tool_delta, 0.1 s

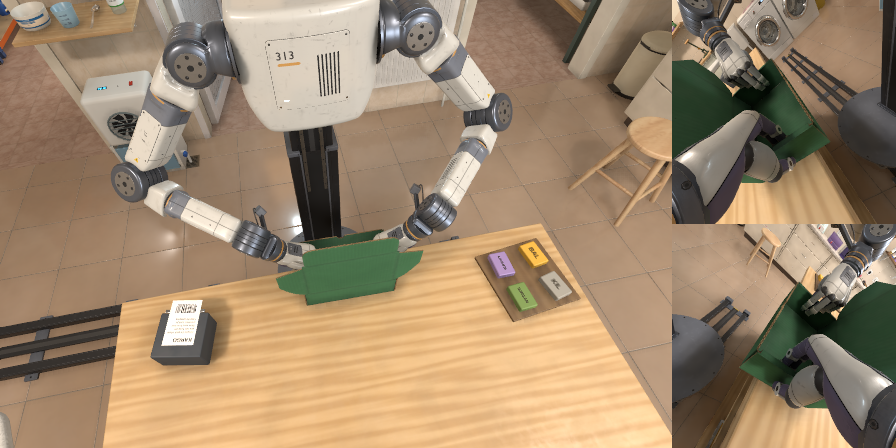R -121 922 486, 0 100 -3, 99 1 16, 4, tips 16 33 124, 23 52 124, 6 52 123, -10 43 54, -22 42 51. L 104 922 520, -1 100 -2, 99 1 16, 5, tips 16 -34 124, 23 -54 125, 6 -54 123, -10 -43 54, -22 -42 50. Base. Camera 1762, -3 82 56, 100 4 0

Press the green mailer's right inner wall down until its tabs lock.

R501496504499503501496t504533484i497485493m499487493r500499503l501500500 L501501508500502500495t500489497i499506498m500503499r500501502l500500500 B500500500
